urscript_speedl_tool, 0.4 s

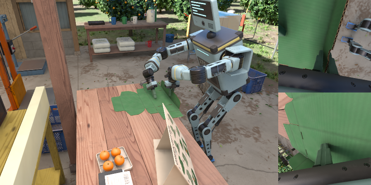R 135 818 1406, 27 78 -56, -36 62 70, 0. L 266 796 1407, 0 100 0, 97 0 26, 10. Base. Camera 835, 0 48 87, 100 0 0

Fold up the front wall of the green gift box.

speedl(in_tool([0.000, 0.000, 0.000, 0.00, 0.00, 0.00]), a=5) # right
rq_move(255) # right
speedl(in_tool([0.000, 0.000, 0.000, 0.00, 0.00, 0.00]), a=5) # left
rq_move(255) # left
set_base([0.000, 0.000, 0.000])
